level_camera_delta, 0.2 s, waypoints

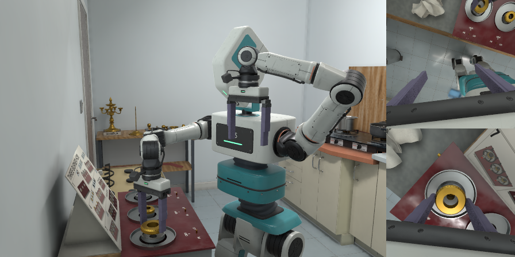R -139 519 1066, 0 100 0, -78 0 63, 80. L 173 222 1064, 0 100 -1, -63 1 78, 128. Base. Camera 638, 0 18 98, 100 1 0

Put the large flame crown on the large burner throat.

R500518500500500500496 L500501501501500500500 B500500500
